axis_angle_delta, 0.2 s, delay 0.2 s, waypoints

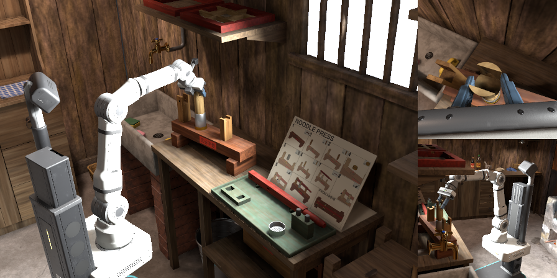R 652 57 292, 64 22 -74, 32 -95 -1, 43. Camera -791 -1380 1129, 64 61 -47, 67 -74 -5

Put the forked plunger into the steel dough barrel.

position: 0.0 0.0 0.0; rotation: -0.25 -0.82 0.51 0.7; gripper: 2.9
